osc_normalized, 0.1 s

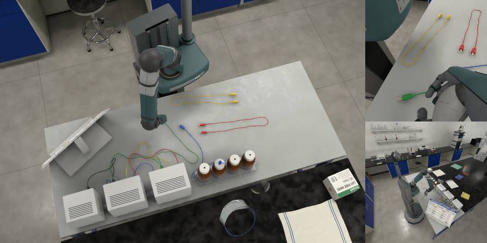R 191 -188 86, -62 -21 -75, 29 83 -47, 13, tips 17 27 107, 18 67 108, 6 43 74. Base. Camera 1039 -443 1943, -37 18 -91, 51 86 -3

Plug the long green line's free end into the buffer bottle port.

[-0.059, 0.034, -0.038, 0.119, -0.053, 0.146, 0.72, 0.000, 0.000, 0.000, 0.000, 0.000, 0.000, 0.000, 0.000, 0.000, 0.000, 0.000, 0.000]
